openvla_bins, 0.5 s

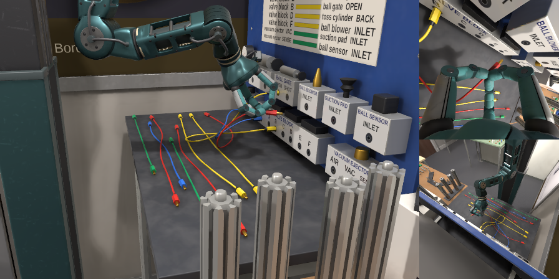R 137 -66 920, 58 80 14, 17 4 -98, 1, tips 0 -10 137, 5 3 134, -9 5 137. Base. Camera 375, 1 -94 -34

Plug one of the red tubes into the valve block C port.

119 146 173 126 69 95 0 128 126 130 130 129 131 126 130 131 128 128 128
